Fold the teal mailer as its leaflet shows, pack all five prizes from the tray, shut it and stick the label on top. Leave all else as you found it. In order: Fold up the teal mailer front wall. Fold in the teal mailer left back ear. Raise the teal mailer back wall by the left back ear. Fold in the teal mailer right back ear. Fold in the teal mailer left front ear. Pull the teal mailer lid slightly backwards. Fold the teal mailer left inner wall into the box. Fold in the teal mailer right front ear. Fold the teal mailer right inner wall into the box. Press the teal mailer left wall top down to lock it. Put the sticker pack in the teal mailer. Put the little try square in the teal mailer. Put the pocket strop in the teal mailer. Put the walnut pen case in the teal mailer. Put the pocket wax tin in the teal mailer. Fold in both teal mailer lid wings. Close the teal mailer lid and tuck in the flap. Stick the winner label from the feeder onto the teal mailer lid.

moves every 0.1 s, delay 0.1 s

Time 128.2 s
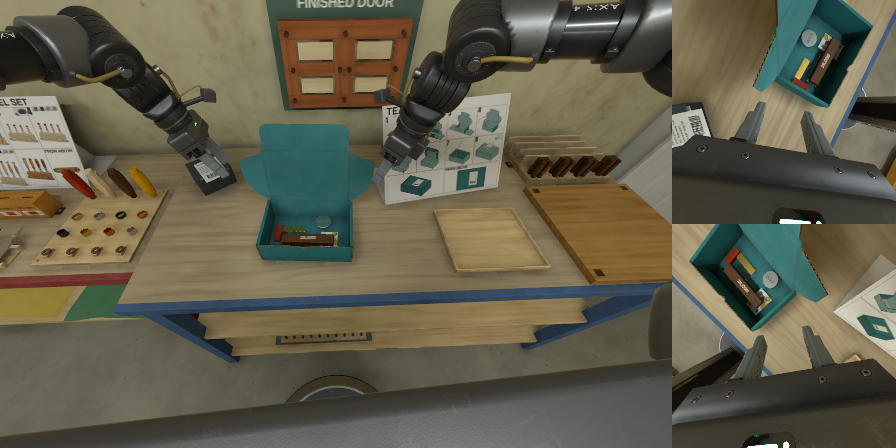C552 R527596363472596509545505589051e597517323 L433600373540592504522494403051e391523308

R495503539500470494500 L500505522502516500500
R497502526501480496500 L500503514502511500500
R499501513501490498500 L501501507501506500500
R500500503501497499500
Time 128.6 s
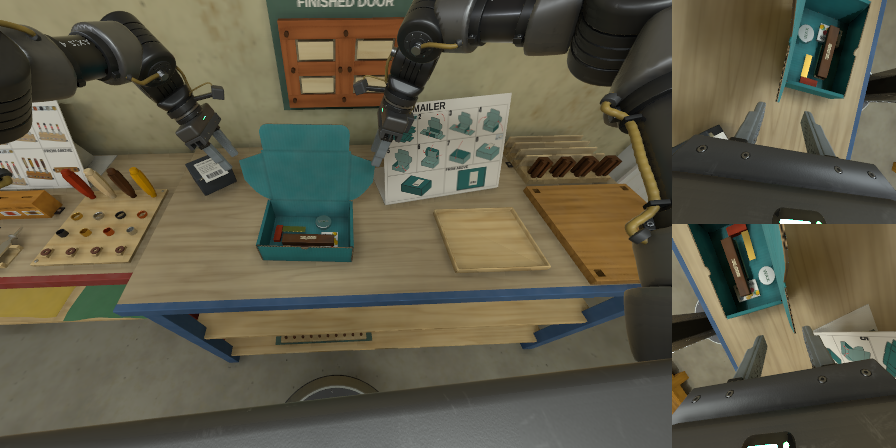C552 R526597379478598498506504600051e576516327 L434602382541591496499496400051e407526315

hold
hold
hold
hold
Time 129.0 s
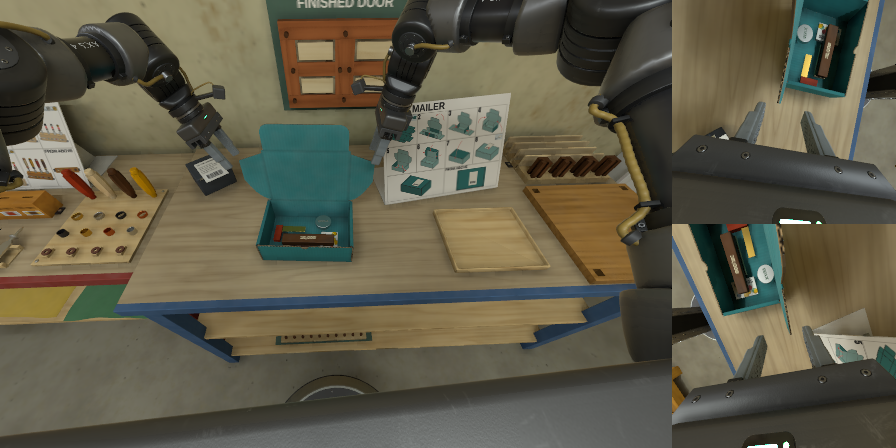C552 R525597380479598498503503600051e574516328 L434602382541591496497497400051e408527317

hold
R497515499 L506514500
R494529499500500500460 L512527500501500500460
R494530498500500500460 L512528498500501500460
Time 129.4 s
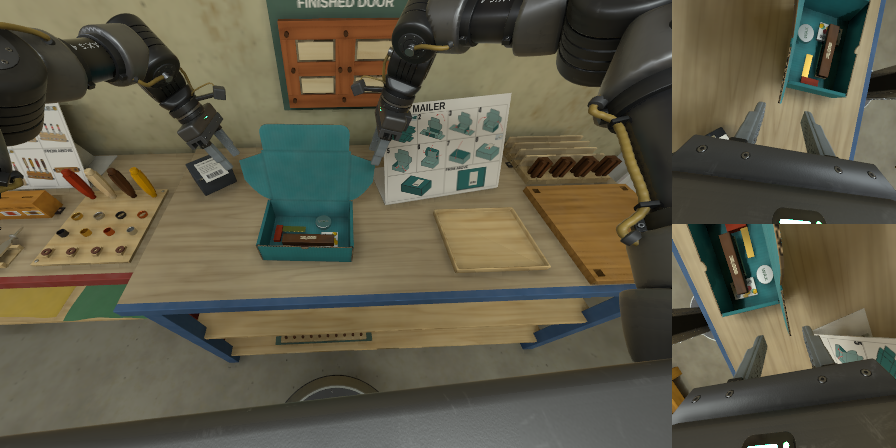C552 R525599380479598498503503600051e574517329 L435604383541591496497497400051e408528317

R495520497500501500460 L507518497500500500460
R498509494500503500464 L503508495500497500461
R499501494500506500500 L501501493501493500500
R499498493501512500500 L501499491501488500500
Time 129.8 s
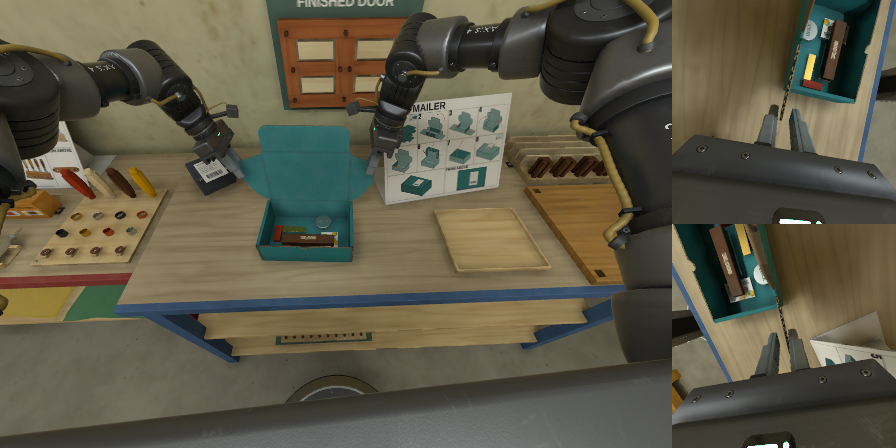C552 R523608378479598498505503600007e574522330 L438613381540591496498497400010e406532317

R498499492501516499500 L501499491501484500500
R498499492501518500500 L502499491501482500500
R497499492501518500500 L503499490501482500500
R497499491501518500500 L504499490501482500500
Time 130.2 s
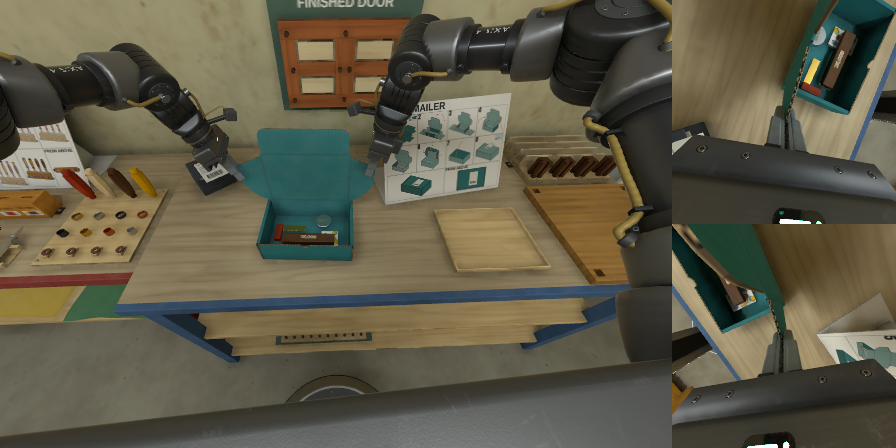C552 R523608375480598504528502596002e580523330 L439613377539592508522499403002e392531311

R496500491501519500500 L504500489501482499500
R495500491501519500500 L505500490501482499500
R495500491501519500500 L505500490501482499500
R494500492501518500500 L506500491501482499500
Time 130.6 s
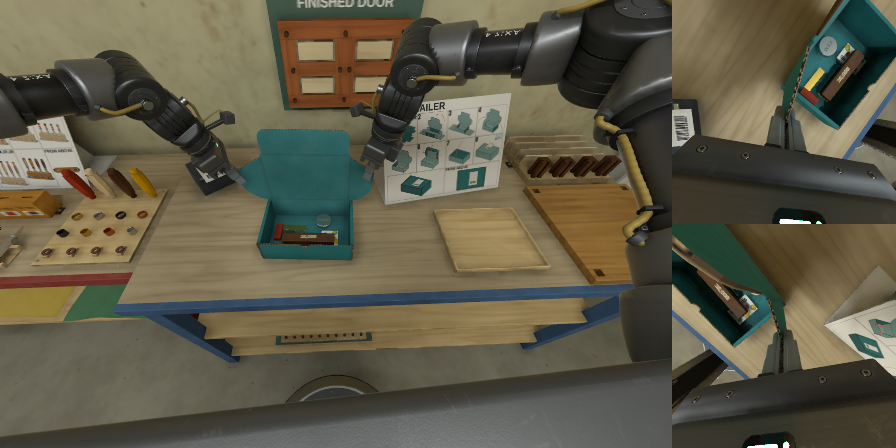C552 R521608372482598511550500587002e582524330 L440613374536592518544500410002e386532308

R494500492500518500500 L506500491501482499500
R494500492500518500500 L507501491501482499500
R493501493501518500500 L507501492501482499500
R493501493501518500500 L508501492501482499500
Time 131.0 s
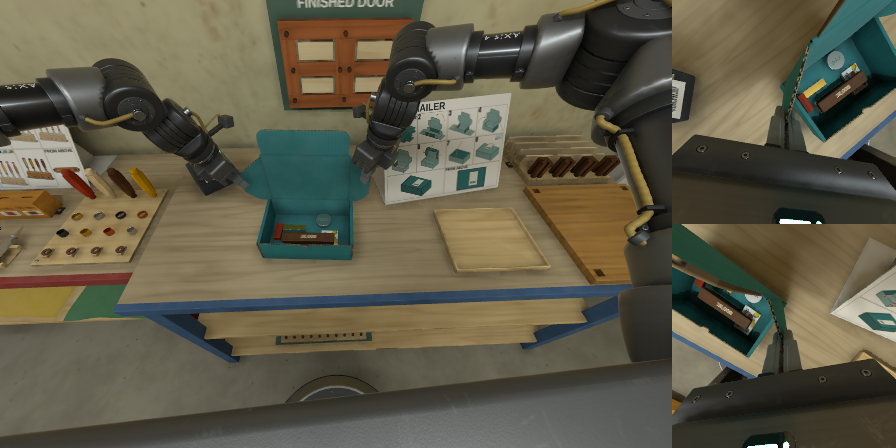C552 R519608369485598516571499570002e582524330 L442613370530591528566501425002e382533305

R493501493501518500500e490497501 L508501493501482499500
R493501493501518501500 L509501493502482499500
R492501494501518501500 L508501493502482499500
R492501494502518501500 L509502493502482499500
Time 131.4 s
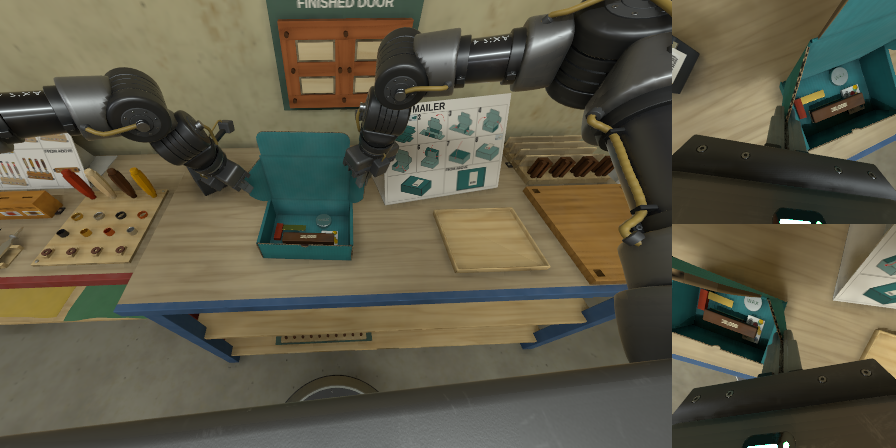C552 R517609367490597522587498549002e578524330 L445613367522590537584502445002e382534306

R492502494502518501500 L509502494502483499500
R492502494502518501500 L509503494503483499500e514496508
R491503494503518501500 L509503494503482499500
R491503494504518501500e481496500 L510503494504482498500
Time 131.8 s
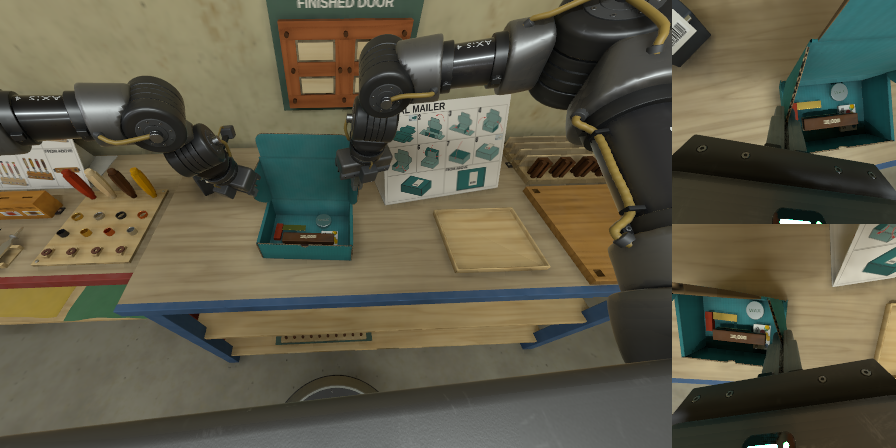C552 R514609364495596527597498525002e573524331 L448614364513588545595502469002e387533308

R492503494504517502500e480491498 L510503494504483498500
R492504492506516502500e480492498 L509505493506484498500
R493506490509514502500e477492497 L507507491508486498500
R496509488512509501500e476492496 L505510490512491499500
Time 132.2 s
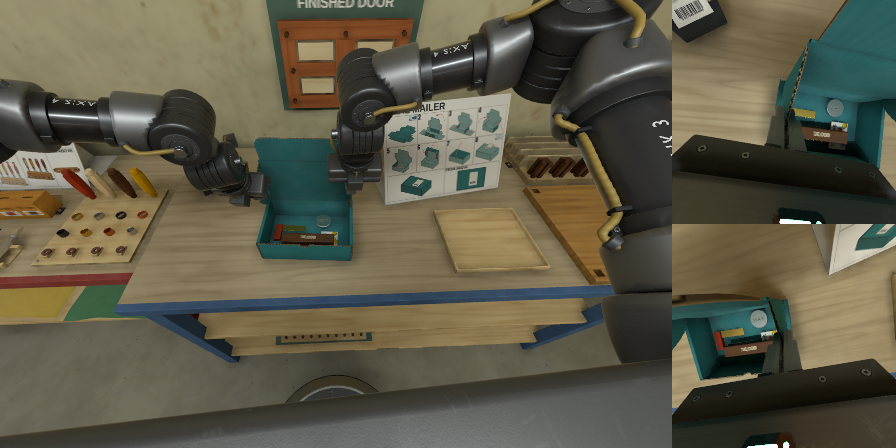C552 R510611362500594535600500500002e565522331 L452615362503584553600500494002e395533313

R499511487515503500500e476496497 L501512489514497500500
R500513486515500499500e470498496 L499513489515500500500
R500513487515498498500e463498494 L498514490515502501500
R501514488515497498500e458502493 L498514491515503502500
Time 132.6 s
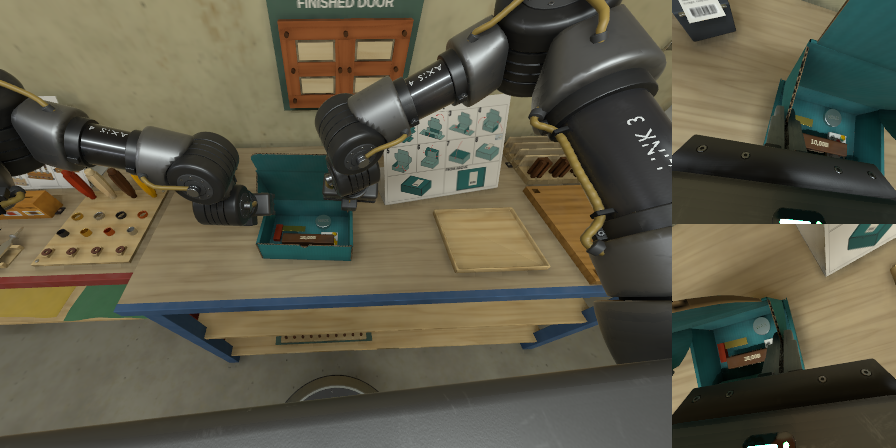C552 R509615356503583556600502492002e550519329 L453620357501569572600498501002e401540317

R502512490513497498500e459505492 L498512492513504502500e517514509
R502508493508497498500e472504494 L499508496
L500503499502501501500
hold
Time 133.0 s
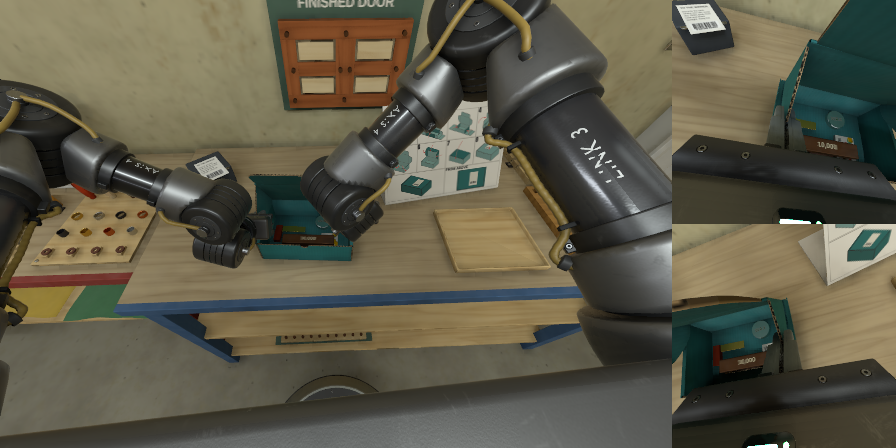C552 R510619353502573568600500497002e539520326 L452624355503557582600499496002e405544319

R500501500
hold
R500501500499500500540
R500501500499500500540
R501501500499500500540
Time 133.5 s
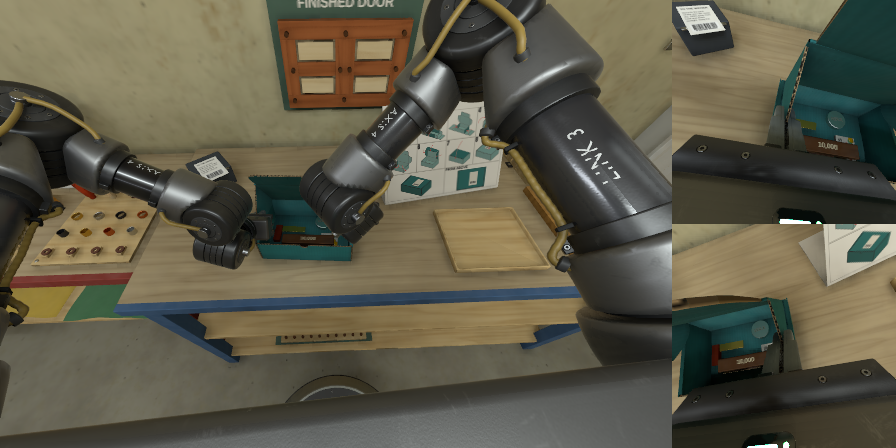C552 R510619353502573568600500497003e539520326 L452624355503557582600500496002e405544319

R501501500500500500540
R500500500500500500540
R500500500500500500529 L500501499
hold
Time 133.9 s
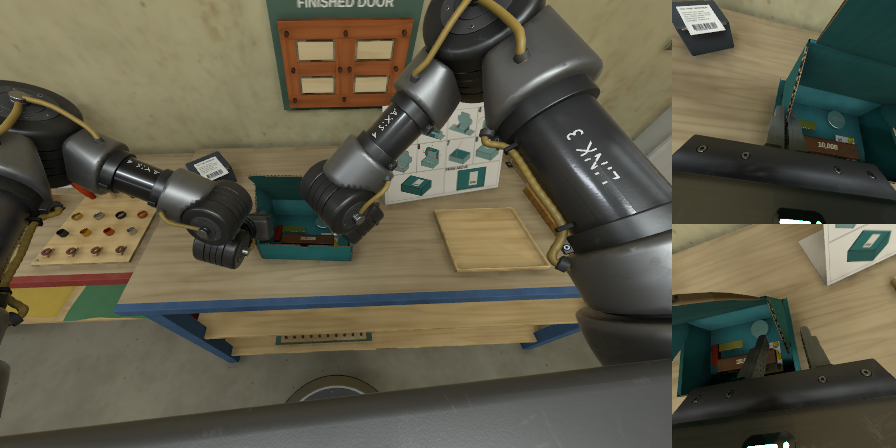C552 R510619353502573568600500497052e539521326 L452624355503557582600500496002e405544319

hold
R501499499
R501499498500500501500
R502498494499501506500
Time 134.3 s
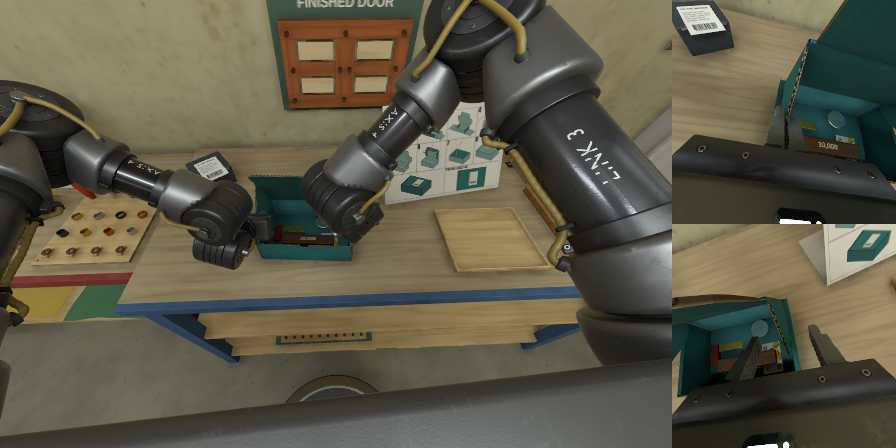C552 R510619353502573568600500497066e539520326 L452624355503557582600500496002e405544319

R502497487497502512500
R504496484495504516500
R506496483494505518500
R507494485494506517500
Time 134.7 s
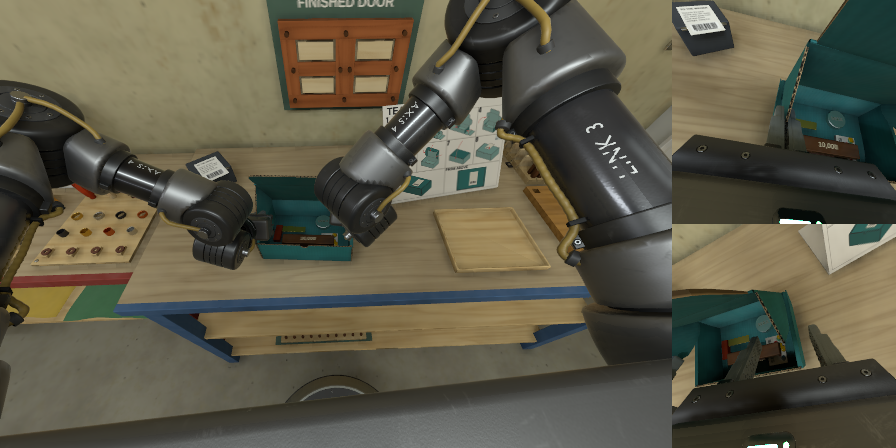C552 R511618348493575565599514494066e546519328 L452624355503557582600500496002e406544319

R508491487493508516500
R510487491492510515500
R512484495491512513500
R513481498491513512500e538481492
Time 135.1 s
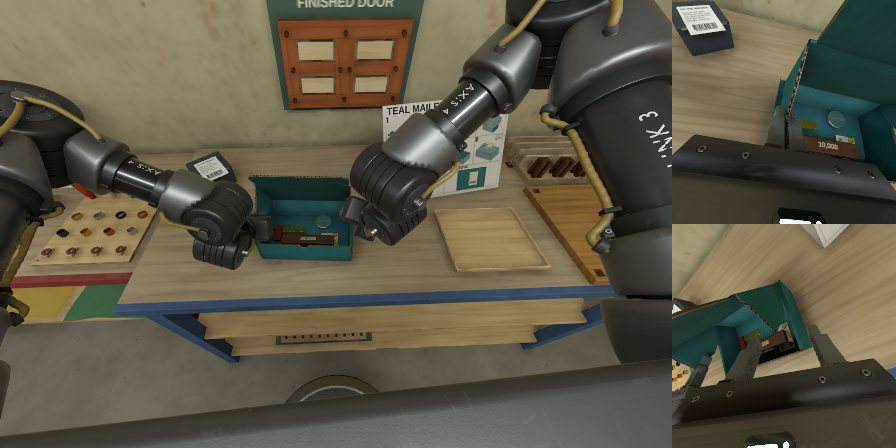C552 R514614343482578560591536480066e561517329 L452624355503557582600500496002e406544319

R513480499491514511500e537481490
R513480499491514511500
R513480500491514510500
R511479503491514510500
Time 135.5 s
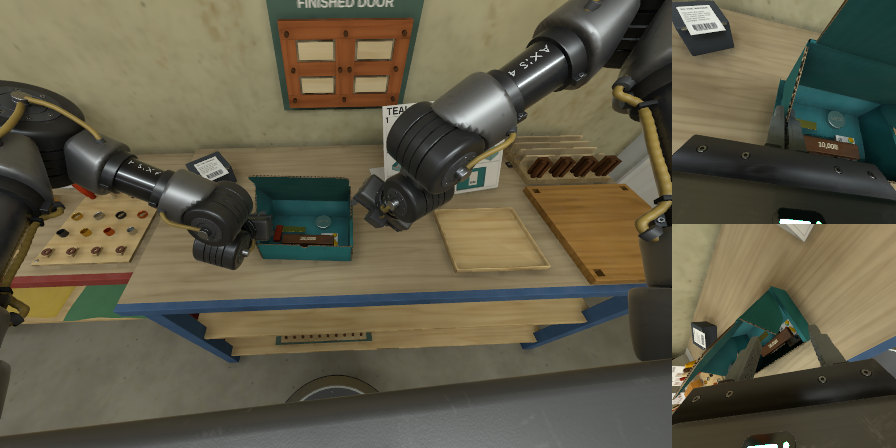C552 R520605342480583553576547455066e581509324 L452624355503557582600500496002e406544319

R508479506490514509500
R505479512489515508500
R501479517489515507500
R498480522489515506500
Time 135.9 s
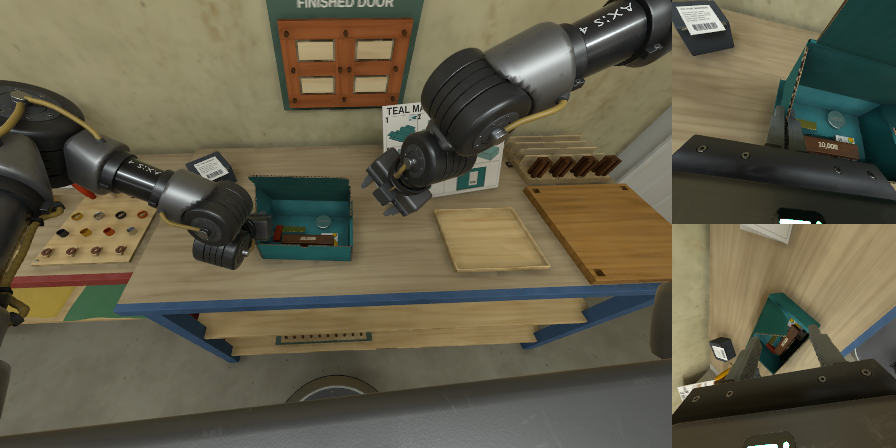C552 R523597345479586546560548437066e590506320 L452624355503557582600500496002e405544319

R496479525489515505500
R494480525489515504500
R490482524489516504500e484492501
R483487521490517502500
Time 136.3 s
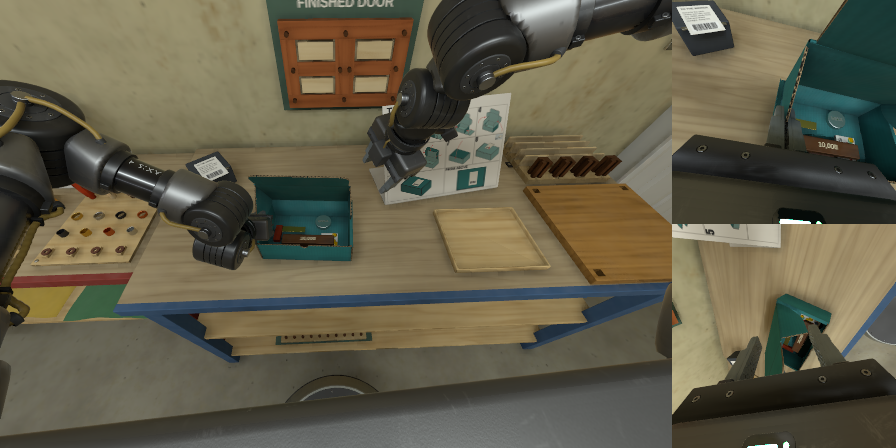C552 R522589354481591536541540418066e591503318 L452624355503557582600500496002e405544319

R476492518491517500500
R469497514492517498500
R463502511492517496500
R458505507493517495500
